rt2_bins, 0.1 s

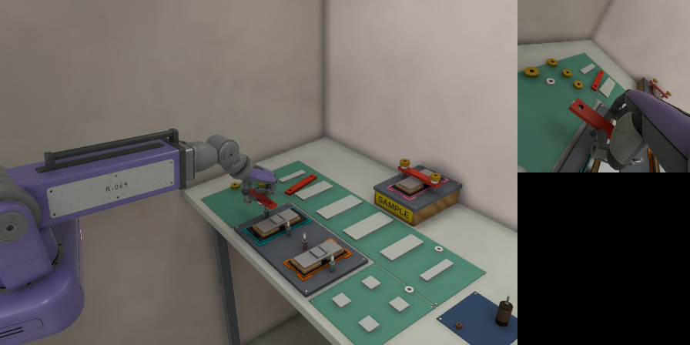R 601 222 69, -1 1 -100, 95 30 0, 2, tips 18 31 104, 18 64 105, 6 33 73, -8 29 66, -17 31 59. Base. Camera 287 -789 766, 26 83 -50, 94 -34 -7

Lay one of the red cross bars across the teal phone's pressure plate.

0 134 117 127 128 128 126 255 128 128 128 128 128 128 128 128 128 128 128 128 128 128 128 128 128 128
